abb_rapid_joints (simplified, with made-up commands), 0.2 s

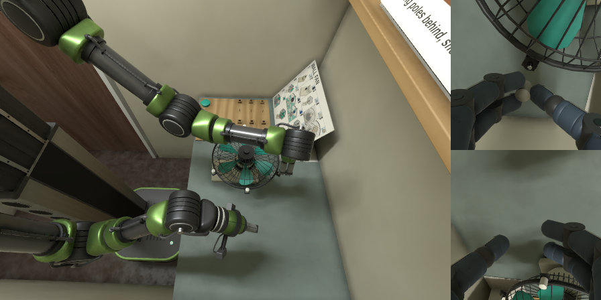R joints -11 -3 126 -14 -65 -158, 544 -159 236, 34 7 -94, -93 18 -32, 30, tips 0 -24 146, 12 23 147, -12 23 147. L joints -19 44 58 -35 -102 -83, 706 57 210, 9 -11 -99, 13 99 -10, 4, tips 0 12 145, 12 -9 147, -12 -10 146. Torso joints 708. Base. Camera 498 -269 877, -1 51 -86, 100 3 0
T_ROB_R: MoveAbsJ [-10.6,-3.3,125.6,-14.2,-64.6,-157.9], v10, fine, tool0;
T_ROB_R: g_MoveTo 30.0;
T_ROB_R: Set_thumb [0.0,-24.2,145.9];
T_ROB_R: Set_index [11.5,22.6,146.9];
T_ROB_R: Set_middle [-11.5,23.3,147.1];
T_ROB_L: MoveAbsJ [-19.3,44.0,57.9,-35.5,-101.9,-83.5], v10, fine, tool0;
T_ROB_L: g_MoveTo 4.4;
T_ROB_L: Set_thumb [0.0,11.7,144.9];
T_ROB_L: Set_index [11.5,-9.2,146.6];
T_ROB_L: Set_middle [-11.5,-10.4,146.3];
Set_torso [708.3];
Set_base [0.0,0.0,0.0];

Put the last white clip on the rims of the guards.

T_ROB_R: Set_index [11.5,22.7,146.8];
T_ROB_R: Set_middle [-11.5,23.4,147.1];
T_ROB_L: MoveAbsJ [-19.2,43.2,58.3,-35.4,-101.5,-83.3], v30, fine, tool0;
T_ROB_L: g_MoveTo 0.0;
T_ROB_L: Set_thumb [0.0,9.2,144.0];
T_ROB_L: Set_index [11.5,-7.0,145.6];
T_ROB_L: Set_middle [-11.5,-8.8,146.1];
Set_base [0.0,-0.1,0.0];
